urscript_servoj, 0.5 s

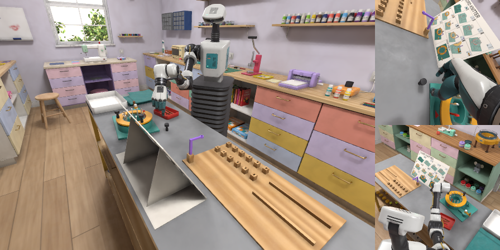R joints 58 -10 70 3 -87 -15, 688 -113 113, 0 -1 -100, 93 36 0, 22, tips 15 21 124, 15 73 125, 6 43 74, -10 40 66, -22 40 59. Torso joints 270. Base. Camera 1494 318 504, -83 -30 -46, -35 94 1
servoj([1.0121, -0.1727, 1.2221, 0.0467, -1.5137, -0.2582])
rq_move(198)
set_thumb([0.015, 0.021, 0.124])
set_index([0.015, 0.073, 0.125])
set_middle([0.006, 0.043, 0.074])
set_ring([-0.010, 0.040, 0.066])
set_little([-0.022, 0.040, 0.059])
set_torso([0.270])
set_base([0.000, 0.000, 0.0000])

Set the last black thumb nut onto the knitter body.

servoj([0.9780, -0.1717, 1.1572, 0.0843, -1.4268, -0.3104])
rq_move(196)
set_thumb([0.015, 0.021, 0.125])
set_index([0.015, 0.072, 0.125])
set_little([-0.021, 0.040, 0.059])
set_base([0.000, 0.000, 0.0002])
